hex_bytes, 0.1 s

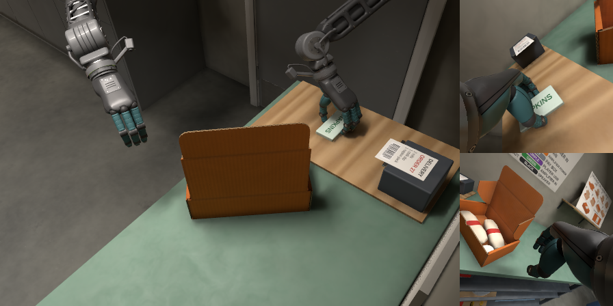R -256 600 620, 12 97 -23, 46 -26 -85, 40, tips 15 19 124, 21 74 125, 4 74 125, -12 74 121. L 225 764 777, 2 100 -2, -68 3 73, 50, tips 15 -11 124, 21 -77 125, 4 -76 125, -13 -75 122. Base. Camera 1608, -6 74 67, 100 8 0

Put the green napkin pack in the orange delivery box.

8008008008008008009608008008008008008008008008008008008008047F56FB800800800A2A800800800800800800800800800800800800800800800
